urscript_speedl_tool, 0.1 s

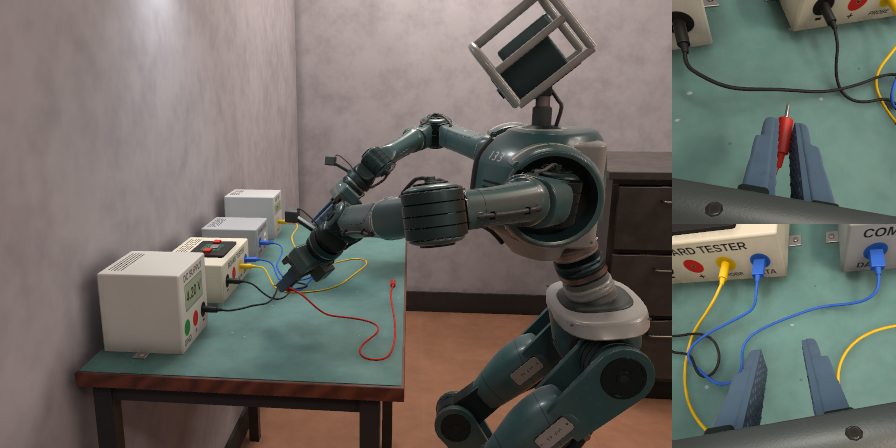R -49 374 1557, -71 71 -7, -10 1 100, 30. L -103 421 1225, -58 70 42, 58 -1 82, 11. Base. Camera 1280, 0 24 97, 100 1 0

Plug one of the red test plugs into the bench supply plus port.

speedl(in_tool([0.000, 0.000, 0.000, 0.00, 0.00, 0.00]), a=5) # right
rq_move(186) # right
speedl(in_tool([0.046, -0.264, 0.050, 0.78, -0.07, -0.77]), a=5) # left
rq_move(255) # left
set_base([0.000, 0.000, 0.00])
